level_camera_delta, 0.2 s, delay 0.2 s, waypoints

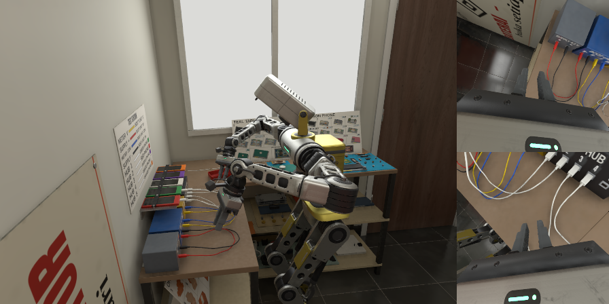R -72 649 1374, -31 79 -53, -86 1 51, 19. L -65 535 779, -42 90 -9, -22 0 97, 21. Base. Camera 740, -2 34 94, 100 6 0

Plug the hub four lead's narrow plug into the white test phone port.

R540510500492470503500 L499499500 B500500500
